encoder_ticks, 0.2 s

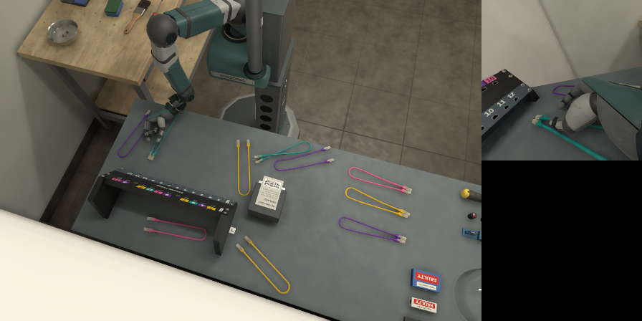R joints -60 61 125 -79 78, 294 487 862, -15 92 -36, 99 16 -2, 12, tips 15 27 124, 15 66 125, 6 43 75. Torso joints 667. Base. Camera -294 938 2090, 16 -35 -93, -95 -29 -5
1360,2744,3472,1145,2934,12,15,27,124,15,66,125,6,43,75,667,0,0,2048

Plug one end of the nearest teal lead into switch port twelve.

1359,2765,3461,1136,2934,16,15,22,124,15,71,125,6,43,75,667,0,0,2048
